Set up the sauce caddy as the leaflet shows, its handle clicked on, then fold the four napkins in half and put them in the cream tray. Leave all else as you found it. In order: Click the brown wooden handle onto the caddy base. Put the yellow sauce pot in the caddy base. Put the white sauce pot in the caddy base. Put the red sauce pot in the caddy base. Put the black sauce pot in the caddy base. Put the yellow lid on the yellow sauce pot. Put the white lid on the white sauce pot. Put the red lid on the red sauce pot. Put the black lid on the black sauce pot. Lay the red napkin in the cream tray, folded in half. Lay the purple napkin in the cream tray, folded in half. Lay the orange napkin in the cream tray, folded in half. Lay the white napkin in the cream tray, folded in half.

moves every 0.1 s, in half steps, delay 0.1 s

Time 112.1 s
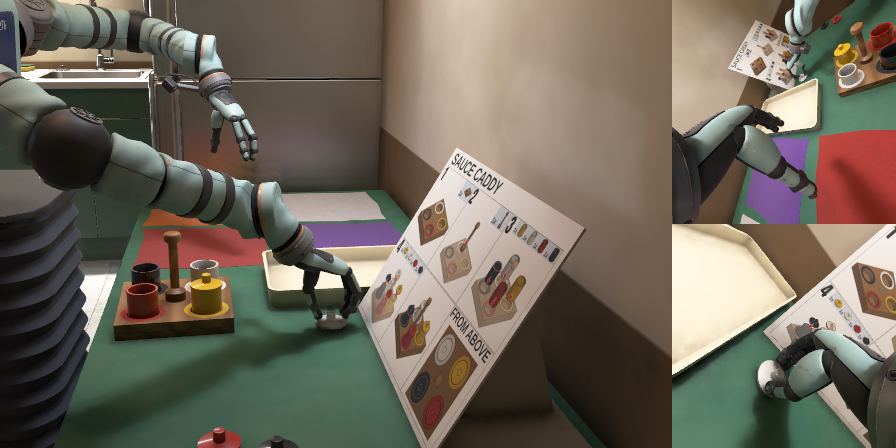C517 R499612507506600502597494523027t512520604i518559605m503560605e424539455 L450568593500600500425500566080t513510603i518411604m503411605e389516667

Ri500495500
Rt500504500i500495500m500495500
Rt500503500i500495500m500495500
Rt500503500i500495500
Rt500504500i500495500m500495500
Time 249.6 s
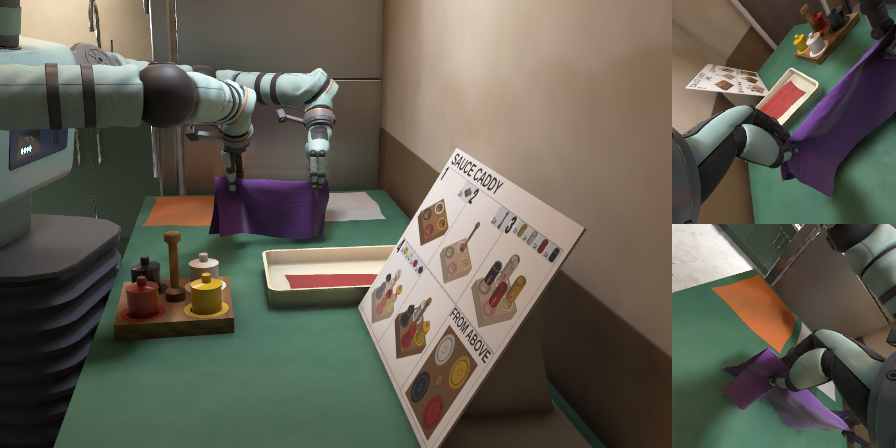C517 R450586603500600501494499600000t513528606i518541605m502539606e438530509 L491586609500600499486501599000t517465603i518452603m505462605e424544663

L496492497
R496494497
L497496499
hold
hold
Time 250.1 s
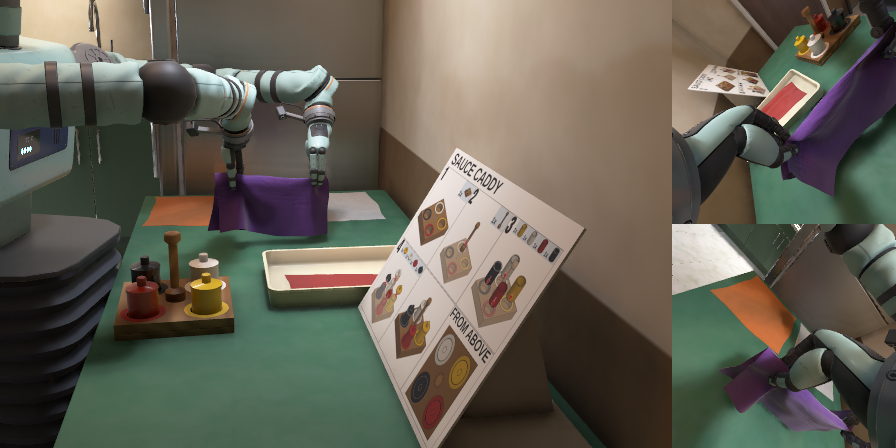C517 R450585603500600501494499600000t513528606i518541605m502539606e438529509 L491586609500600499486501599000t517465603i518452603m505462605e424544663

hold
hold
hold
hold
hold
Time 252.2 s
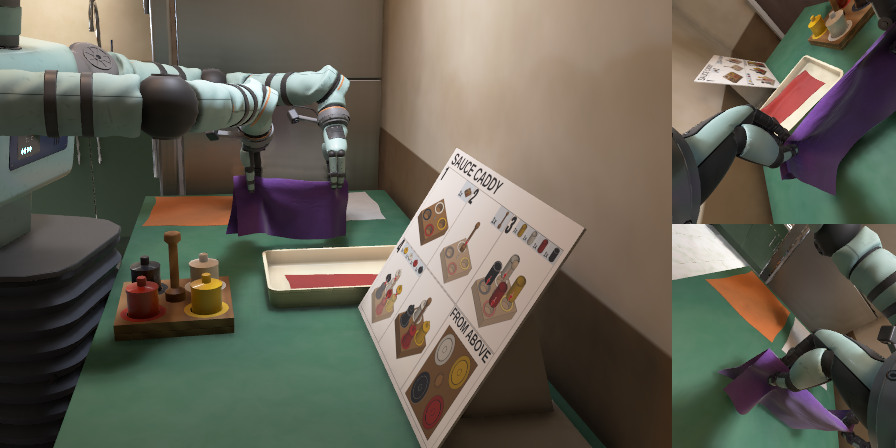C517 R464585594499600506495494600000t513528606i518541605m502539606e440535501 L505585600508600503477498597000t517465603i518452603m505462605e434546654

R549496463504500500500e502512486 L548494466506490488500
R549494463504500500500 L547494464506490488500
R549494463504500500500 L547494464504490489500
R547496464504502500500 L545496465504492489500
R543500464504502500500 L544498461504492489500
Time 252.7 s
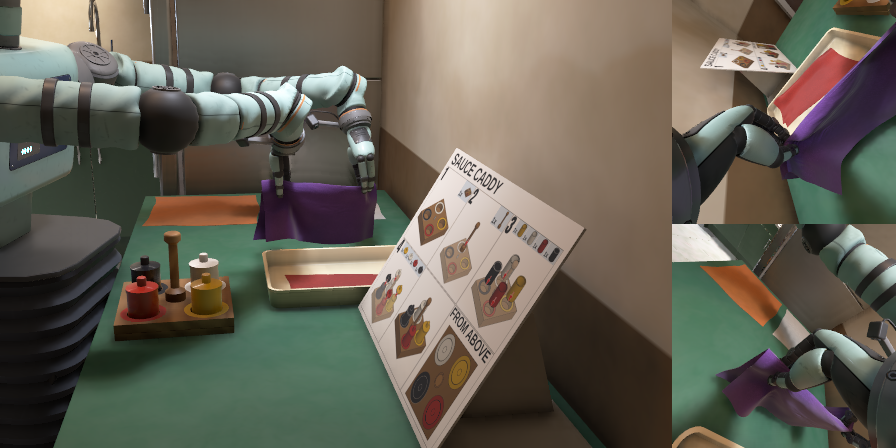C517 R477585585498600510494490599000t513528606i518541605m502539606e441539497 L518585592515599508469497595000t517465603i518452603m505462605e442547643

R534506459 L535504457505492491500
R526512452502500499500 L524512453
R516518450 L515518453501498497500
R508522452 L508522452
R504522456 L504522456
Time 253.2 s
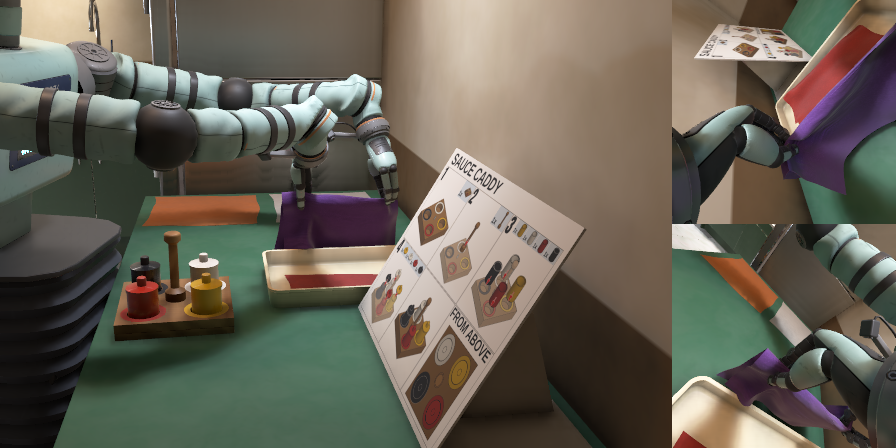C517 R486590572498599512495488599000t513528606i518540605m502539606e441544490 L526590579519598511464496593000t517465603i518452603m505462605e448550632

R502520463 L502520463
R501518469 L501518471
R501516473 L501516473
R500514476e498506487 L501514475
R501516473 L501514475
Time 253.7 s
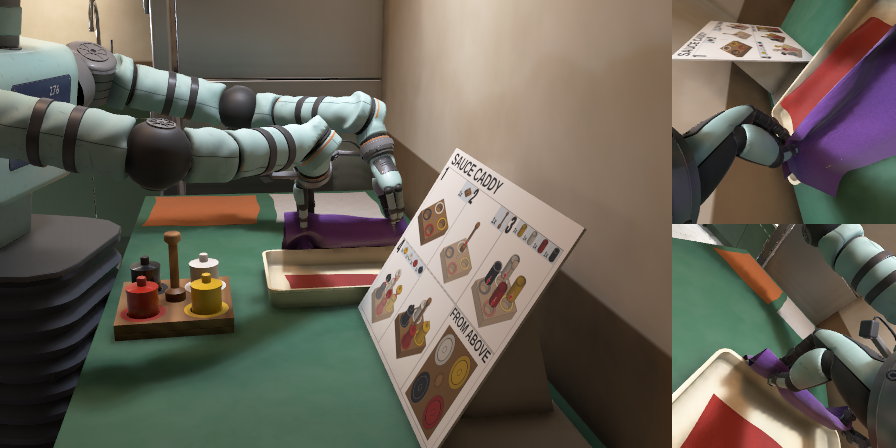C517 R487595565498599512495488599000t513528606i518540605m502539606e440547484 L527595571519598511464497593000t517465603i518452603m505462605e450552625

R501516473 L500514476501500497500
R500516476 L499516474
R501516475 L501516475
R501516475 L501514475
R501514475 L501514475
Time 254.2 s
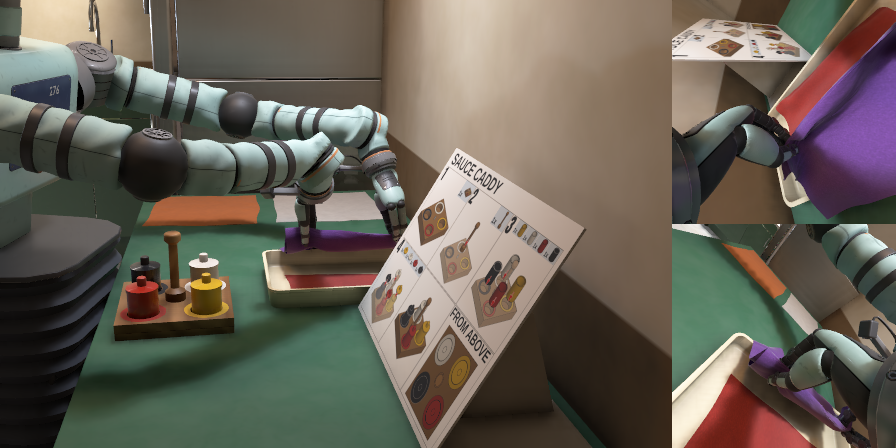C517 R488600558498599512495488599000t513528606i518540605m502539606e439550480 L529600565520597511464497593000t517465603i518452603m505462605e451555619

R501514475 L500516476
R501516473 L499514474
R501514473 L501514475
R501512473 L501514475
R501514473 L501512473
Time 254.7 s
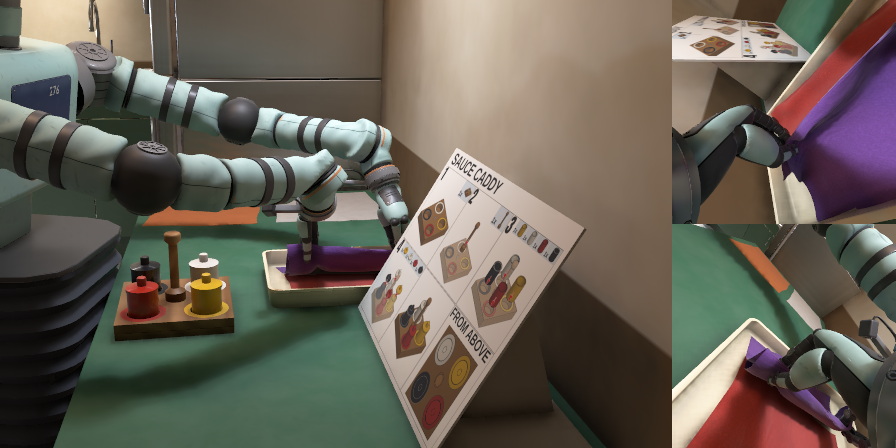C517 R489606550498599512495488599000t513528606i518540605m502539606e438554476 L530606557520597511465497593000t517465603i518452603m505462605e452556611

R501512473 L501510473
R501510473 L501510473
R501510473 L501508473
R501508473 L499506474
R500506478 L499504479
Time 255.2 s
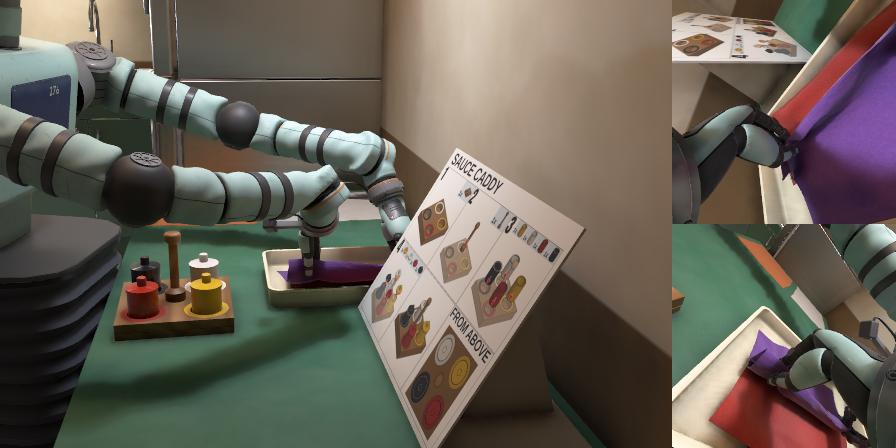C517 R490610544498599512495488599000t513528606i518540605m502539606e437556472 L531610550520597511464497593000t517465603i518452603m505462605e452557602

R499504485 L498502486
R498500492 L497500493
hold
hold
hold
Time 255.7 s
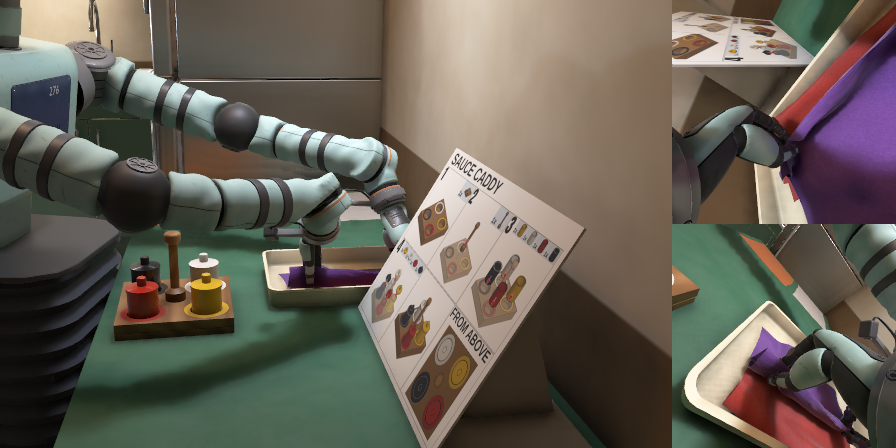C517 R490611541498599512495488599000t513528606i518540605m502539606e436557471 L531611547520597511464497593000t517465603i518452603m505462605e452556599

hold
hold
R496496502 L495494503
R497496504 L495494504
L495496503
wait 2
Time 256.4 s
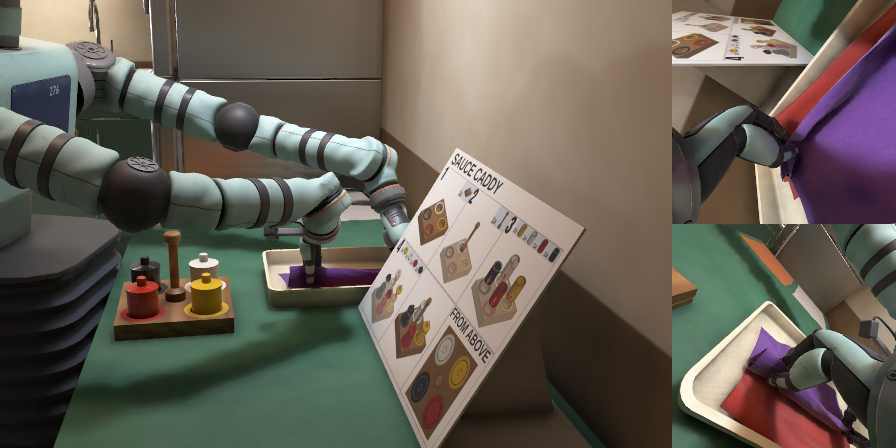C517 R490611541498599512495488599000t513528606i518540605m502539606e436557471 L531611548520597511464497593000t517465603i518452603m505462605e452557599

L496494500
R496494497t501514495i499496498m501501498 Lt497494497i500501499m499499498
Rt500497498i500514502m501515500 L496492500t496509501i500492502m499485501
R496492497t500486499i500522501m500523500 L495490498t496519502i500485502m499474502
R497492495t500483499i500526500m501524500 L496490495t496522502i500485502m499478501
R498492492i500518498m501515499 L495492494t498515501i500491500m500485499
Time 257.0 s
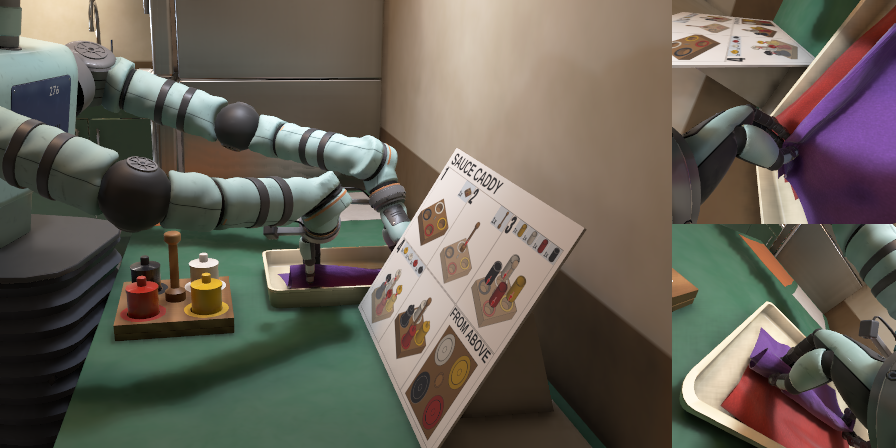C517 R490610541498599512495488599018t513523605i518553607m502555606e436556470 L531610547520597511464497593019t514475604i518442605m504445607e452556599

R498492490t500493500i500509498m501507499 L497492493m500495499
R498490490t500498500 L497490493t500502500
R498490487e500490496 L496488491
R498490486 L495488489
R498490487 L495488489
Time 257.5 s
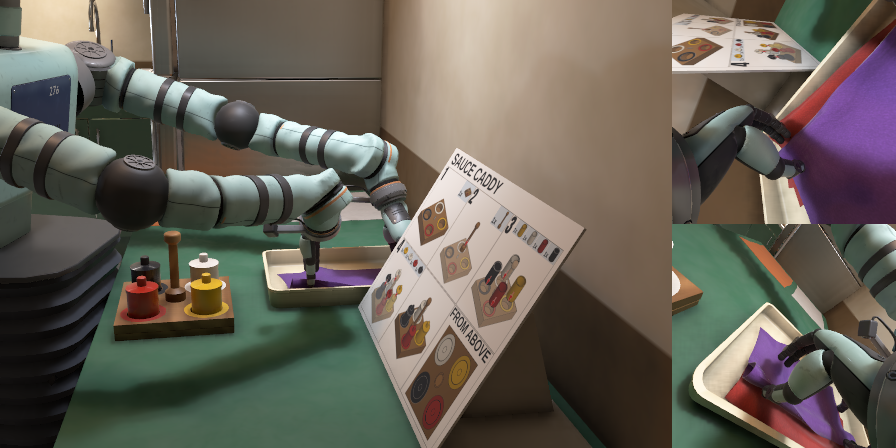C517 R490608538499599512495488599040t513513604i518566605m503566605e436554468 L531608545520597511464497593036t512486605i518437605m503436606e453555597

R498490490 L496490491
R497492495 L496492495
hold
hold
R496486500t500498500i500502500m500503500 L493486503t500502500i500497501m500498500
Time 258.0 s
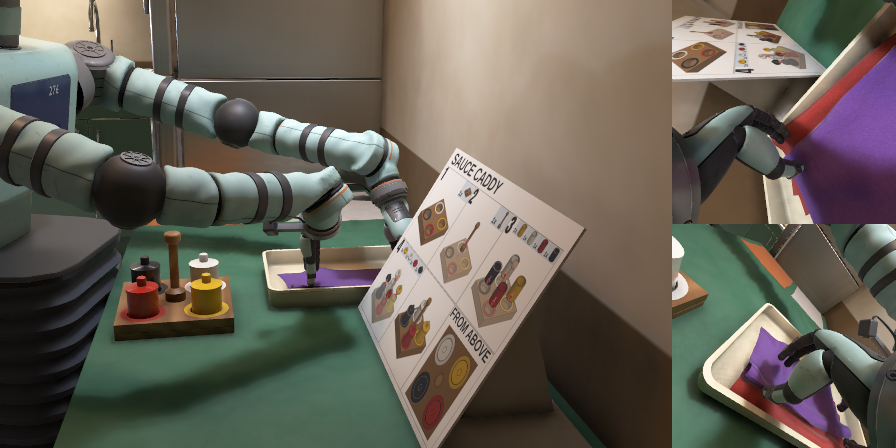C517 R490607536498599512495488599040t513513604i518566605m503566605e436554467 L531607543520597511464497593036t512486605i518437605m503436606e453554596

R492476502t500492500i500508500m500508500 L489476505t500508500i500492501m500492500
R488466503t500487500i500513500m500514500 L486466507t500513500i500486500m500487500e505488524
R487456506t500483500i500517500m500517500 L481460511498500501500t500517500i500483500m500483500
R484450508t500483498i500516499m500517500 L475456521t500518499i500483499m500482500
R478450510t500488498 L466456532499502503500t501514498i500488498m500486499
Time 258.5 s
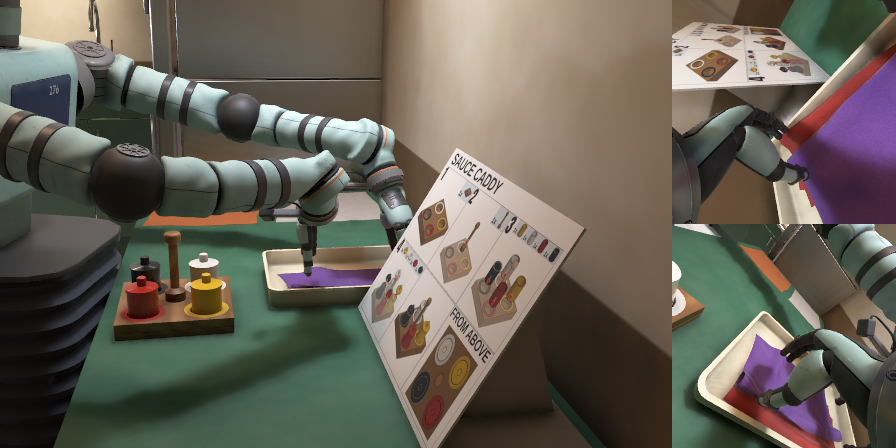C517 R488598537499599512495488599075t513496605i518584605m503584605e436549463 L528599546520597511464497593072t512503605i518417606m503418606e453552607

R475456517i500505499 L458462542498504505500i500494498
R471466518498500501500 L452472552496504506500
R470478521t500499500 L445484562495504507500m500499500
R468486522497500499500 L441494568495506509500
R466488523 L442496570495506509500
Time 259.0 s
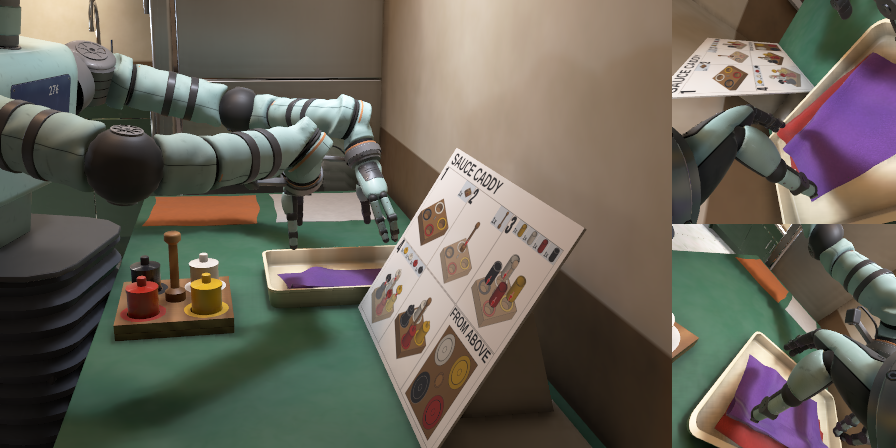C517 R481590542499600510495490599081t513489603i518589604m503589605e437544461 L515593561516598507468498595080t513511603i518415605m503410605e448553629

R467488520498498501500 L442496570495506509500
R467488520498498501500e505484506 L442496570495506509500
R466488523497500499500 L441496570495506509500
R468488522497500499500 L441498570495506509500
R467490520 L442498570495506509500
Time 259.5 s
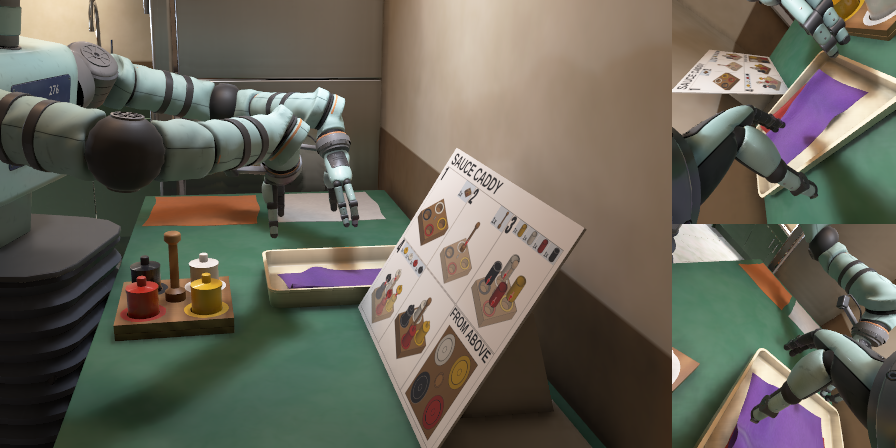C517 R472588549499600507495493600081t513489603i518589604m503589605e437540461 L499593581510600502473501596080t513511603i518415605m503410605e435552650

R466490521498498501500 L441496568495506509500
R466488521 L441496568495506509500
R464490517497500499500 L441498566495506509500
R460492514 L437502563497506508500
R453494513 L435504558496506506500e442470541
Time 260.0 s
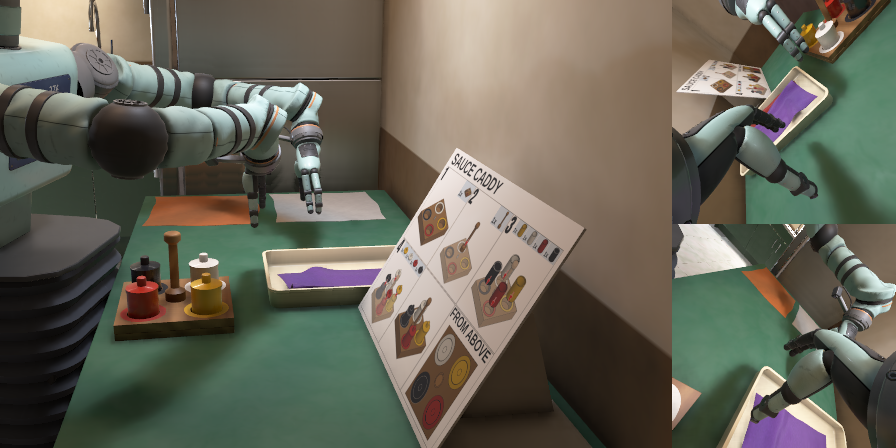C517 R464586554500600505494495600081t513489603i518589604m503589605e438536462 L484593598504600498478503597080t513511603i518415605m503410605e419547666

R447500510498500501500 L431504555496504506500
R444500507 L427506552498504505500
R441502506498498501500 L427510551498504505500
R440502504497498499500 L426512549498502505500
R440502504 L426510549497502504500
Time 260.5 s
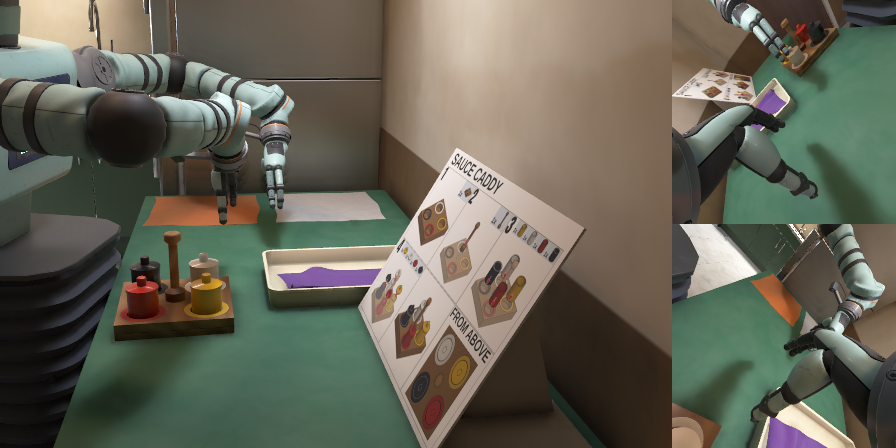C517 R448587557500600503494497600081t513489603i518589604m503589605e438533462 L463596614499600495481504598080t513511603i518414605m503410605e401534675

R440504504498500501500 L425510551497504504500
R443504505498500501500 L429510547498504505500e469414495
R459502502e503490507 L449506533e489432490
R478498500 L473500517
R487498500 L481500511499502503500e496484495
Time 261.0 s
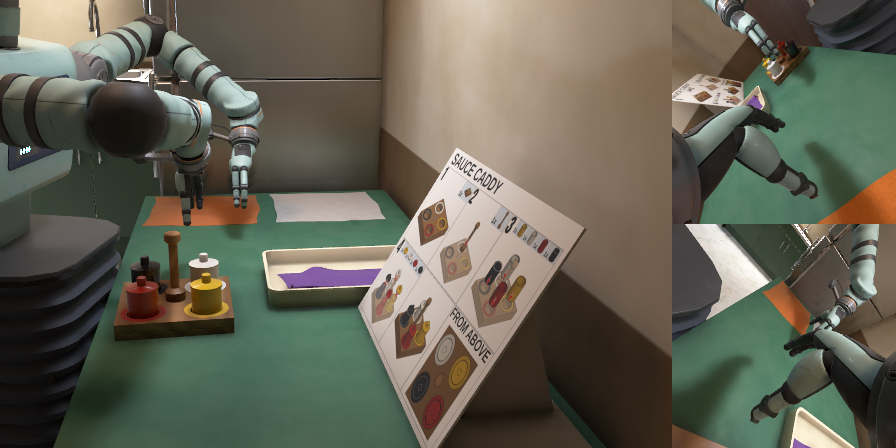C517 R436588558500600502494498600081t513489603i518589604m503589605e438531463 L448599624496600494483506598080t513511603i518414605m503410605e394515674

R485500501 L481500511e489500501
R485498501 L479498512e478510506
R484496499 L477496511e467524514
R484498499 L478496510e468528513
R485498501497500499500 L480496509e473522508
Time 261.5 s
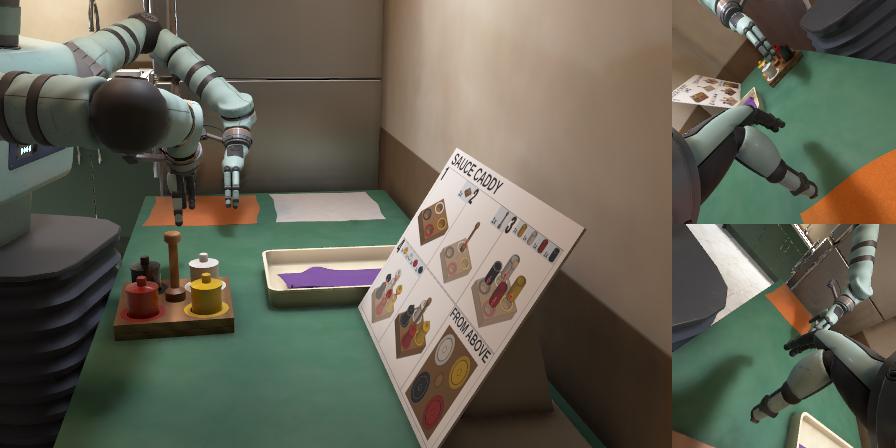C517 R432588559500600502494498600081t513489603i518589604m503589605e439531463 L444600627495600493484506598080t513511603i518414605m503410605e387519677

R482500500 L476502514499502503500
R471500500 L462512523
R461500503 L448522531e441546511
R463500502 L449528529498502501500e448542507
R471500500 L459530522e472524502
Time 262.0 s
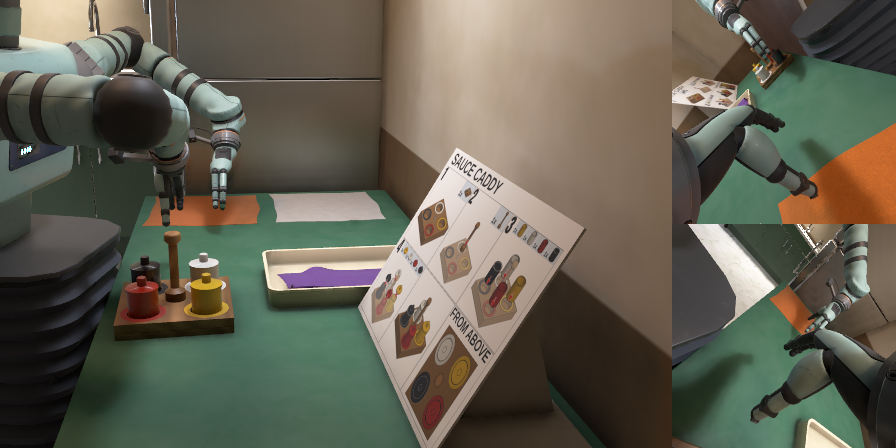C517 R425589560500600501494499600081t513489603i518589604m503589605e439530465 L433605635494599492485507599080t513511603i518413605m503410605e374529679

R483500497 L473528513501500502500e485518501
R491498495 L484522508e496514500
R492498497 L487518506e500508500
L489512505e500506500
L492506502
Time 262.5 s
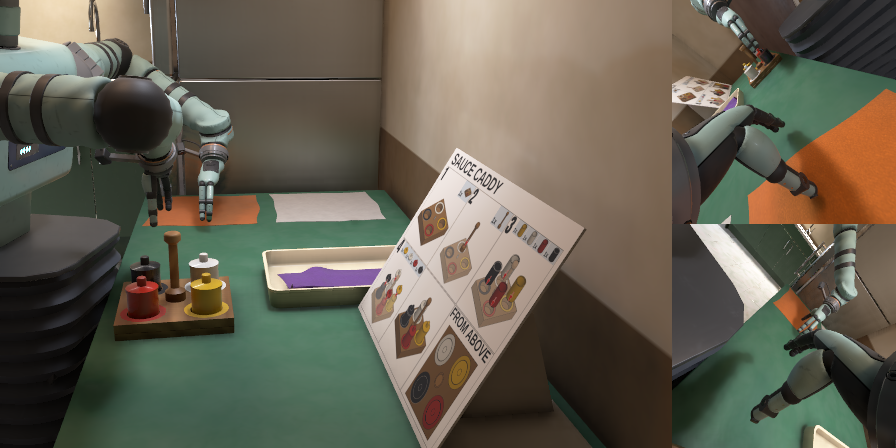C517 R422589560500600501494499600081t513489603i518589604m503589605e439531466 L429612637493599492485507599080t513511603i518413605m503410605e371532679

hold
hold
hold
hold
L499496498
R496498497 L501496497
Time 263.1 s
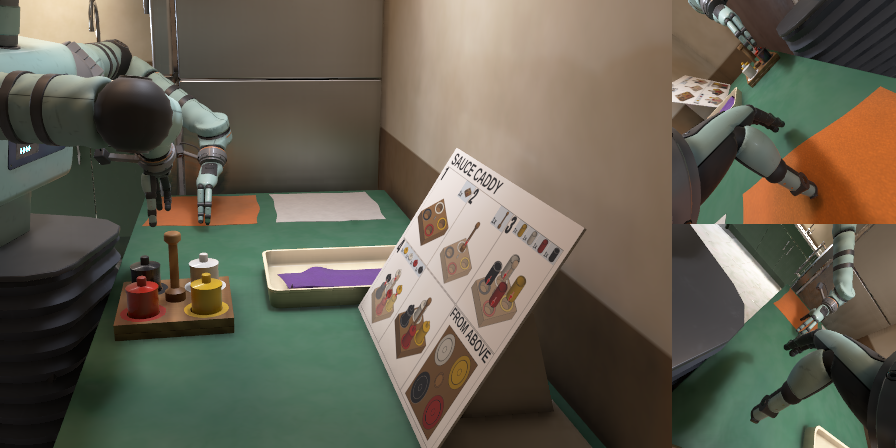C517 R422589560500600501494499600081t513489603i518589604m503589605e439531466 L428612638493599492485507599080t513511603i518413605m503410605e371532679

hold
hold
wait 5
L498500496
L498506496
L497508499
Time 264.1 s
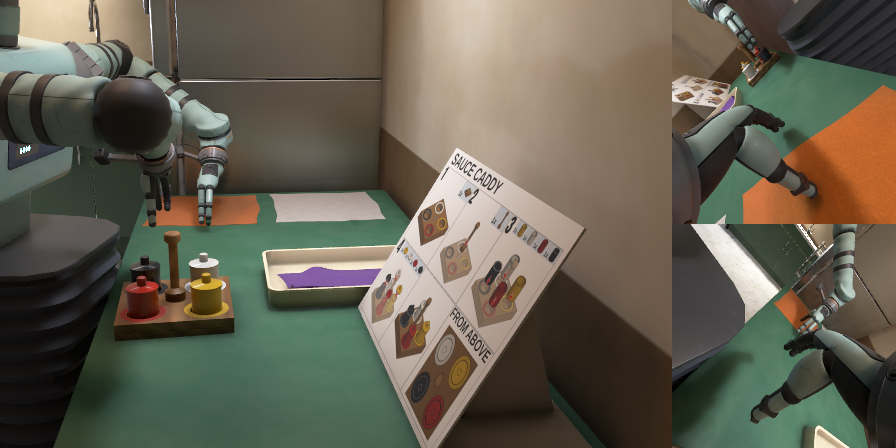C517 R422589559500600501494499600081t513489603i518589604m503589605e439531466 L429614637493599492485507599080t513511603i518413605m503410605e371533679

L497506499
L497502499
L497500499
hold
hold
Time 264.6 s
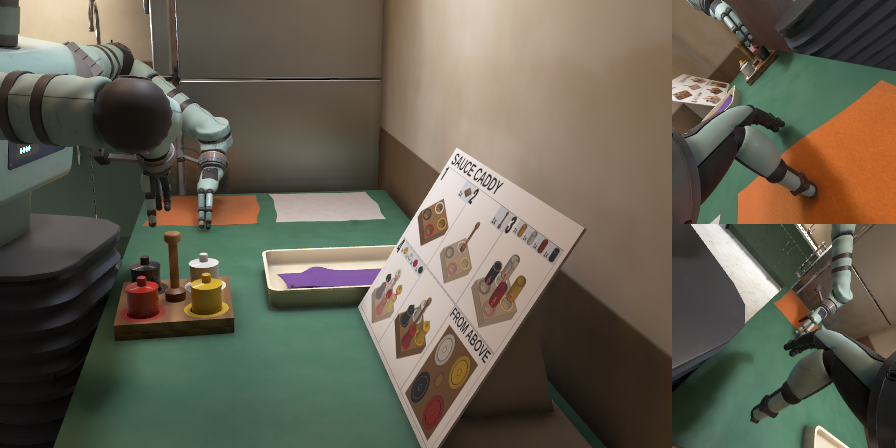C517 R422589560500600501494499600081t513489603i518589604m503589605e439531466 L429615637493599492485507599080t513511603i518413605m503410605e372534679

hold
L499498494
L499498489
L499496485
L501496479
L503496474
L502496468
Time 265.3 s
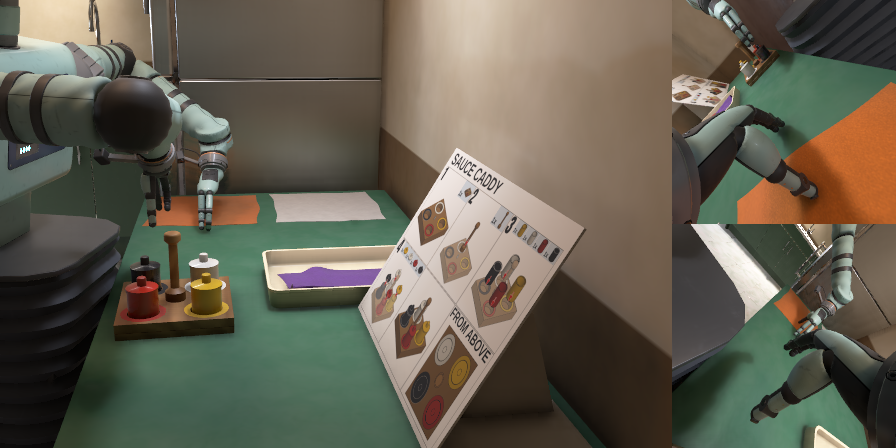C517 R422589560500600501494499600081t513489603i518589604m503589605e439531466 L429615633493599492485507599080t513511603i518413605m503410605e374534679

L503496461
L504496458
L506496457e529498500
L505496455
L507496455
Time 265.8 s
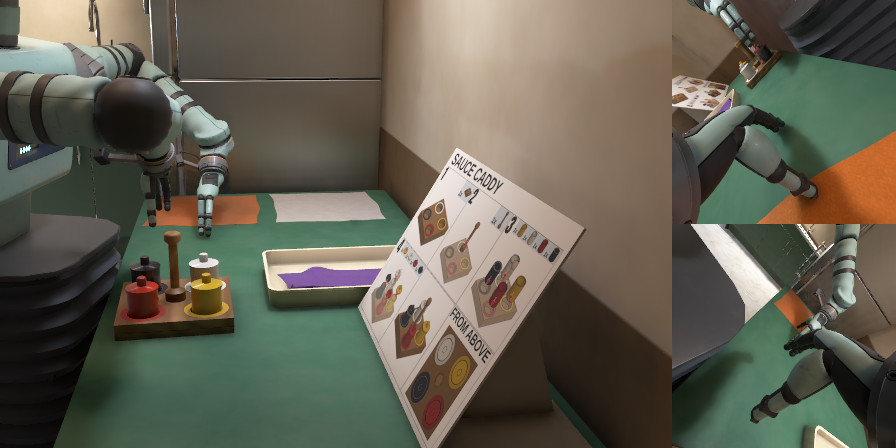C517 R422589560500600501494499600081t513489603i518589604m503589605e439531466 L431615623493599492485506599080t513511603i518413605m503410605e381534679

L507496455
L504496454
L504498454
L504496454
L505496455
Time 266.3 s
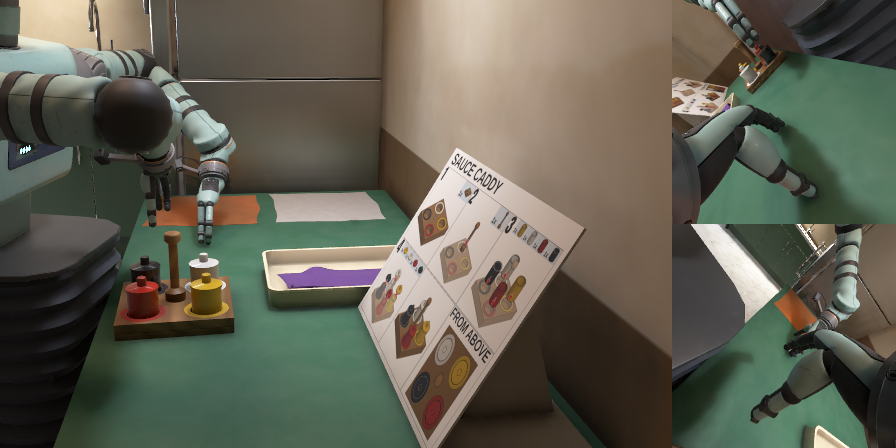C517 R422589560500600501494499600081t513489603i518589604m503589605e439531466 L433615610493599492485507599080t513511603i518413605m503410605e387539678

L507496455
L506496453
L505496455
L505496455
L504496454
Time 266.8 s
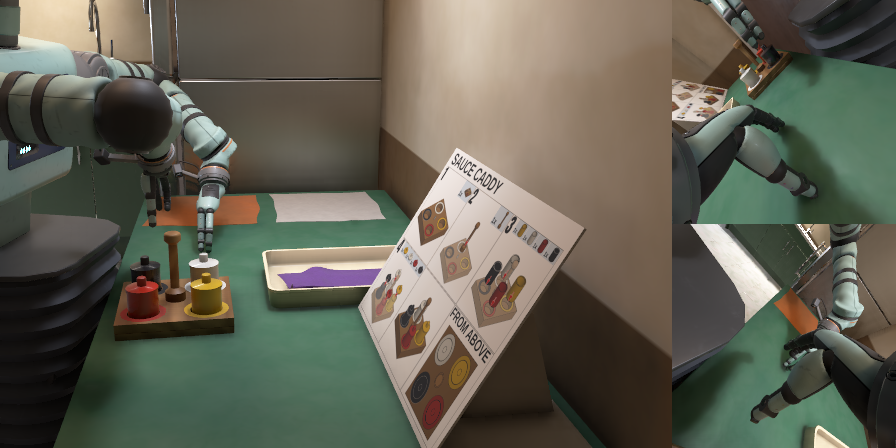C517 R422589560500600501494499600081t513489603i518589604m503589605e439531466 L435615596493599492485507599080t513511603i518413605m503410605e394549676

L507496455
L507496455
L504498456
L503498461
L504496467
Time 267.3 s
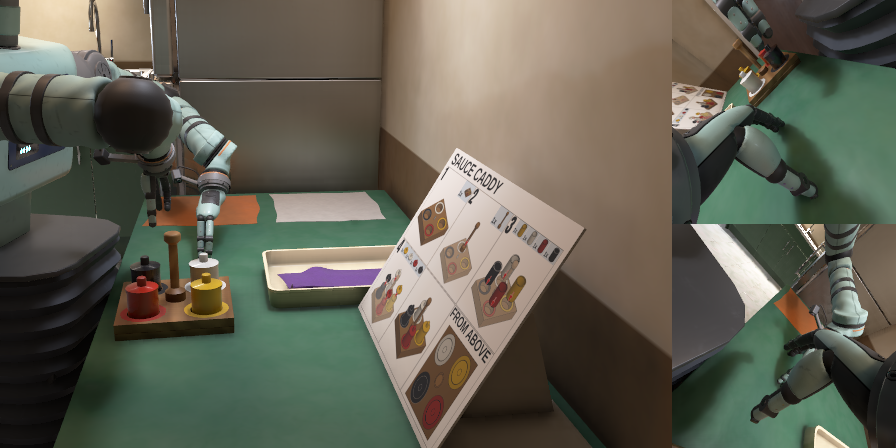C517 R422589559500600501494499600081t513489603i518589604m503589605e439531466 L437615585493599492485507599080t513511603i518413605m503410605e401558671

L502496472
L500496478
L500496482
L500498487
hold
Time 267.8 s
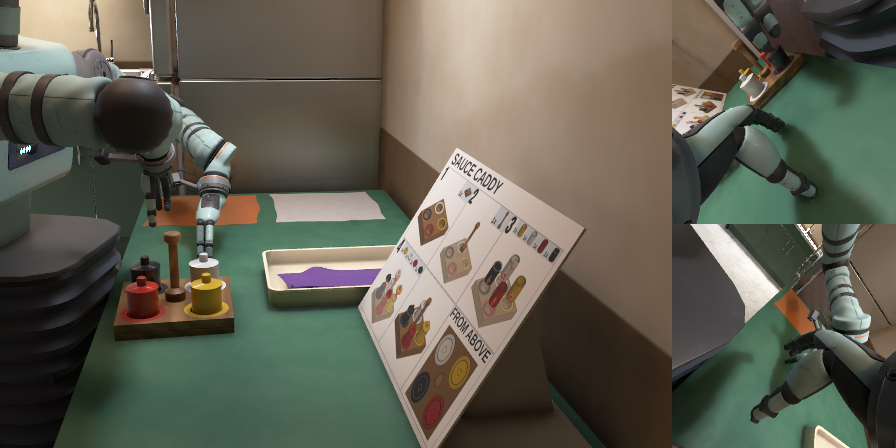C517 R422589559500600501494499600081t513489603i518589604m503589605e439531466 L438615579493599492485507599080t513511603i518413605m503410605e405563668

hold
hold
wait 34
L497490504
L496482511
L494476520
